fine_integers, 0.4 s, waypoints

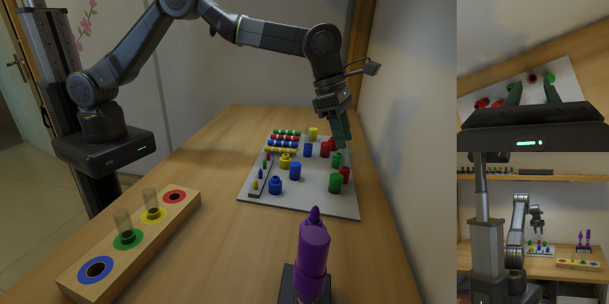R 827 183 125, 34 0 -94, 0 -100 0, 44. Base. Camera 934 -409 370, -55 71 -44, 81 59 -5
82683,18318,12457,-30907,-6,-5464,4398,0,0,0

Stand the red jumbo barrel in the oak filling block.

83187,18385,10691,-30907,-6,-5466,4398,-11,-29,0
